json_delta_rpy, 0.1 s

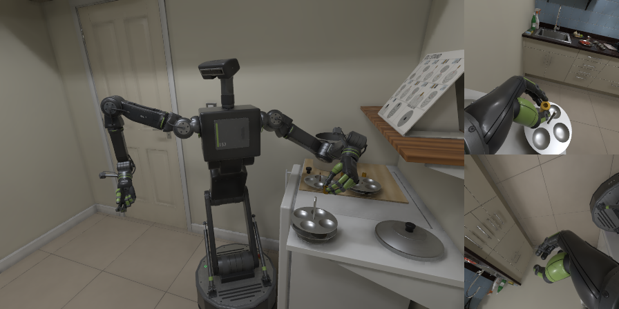R 198 -523 933, 100 7 3, 2 2 -100, 17, tips 14 31 124, 24 63 125, 6 63 125, -10 41 66, -21 39 60. L 477 269 1048, -6 -70 -71, -100 7 2, 15, tips 15 -31 124, 24 -61 126, 6 -60 125, -10 -43 56, -22 -42 51. Base. Camera 1141 -188 1450, -93 16 -34, 19 98 -4

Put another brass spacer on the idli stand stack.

{"right": {"position": {"x": 0.1, "y": 0.3, "z": 0.2}}, "left": {"position": {"x": -2.4, "y": -8.9, "z": -0.9}, "rotation": {"roll": 0.2, "pitch": -0.5, "yaw": 0.0}, "grip": 0.00, "thumb": {"thumb_x": 0.1, "thumb_y": 1.1, "thumb_z": 0.0}}}
